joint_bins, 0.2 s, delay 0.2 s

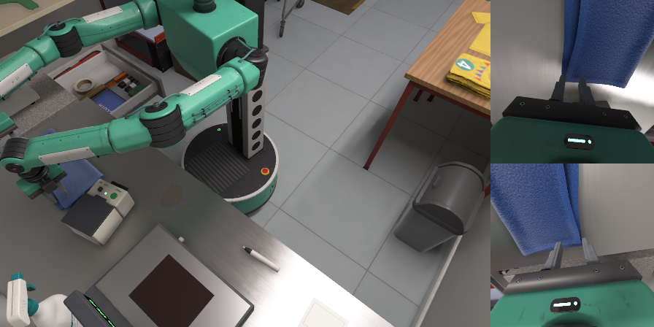R joints 94 7 -88 35 -91 94 -71, 811 -130 362, 0 -1 -100, 99 15 0, 40. L joints 105 16 -113 55 -68 82 -49, 772 147 360, 1 0 -100, -99 -12 -1, 26. Torso joints 553. Base. Camera 658 889 1229, -37 -42 -83, -75 67 -1

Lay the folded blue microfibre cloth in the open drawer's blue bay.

129 128 129 139 129 129 95 117 140 141 131 146 129 135 133 61 128 128 128 128
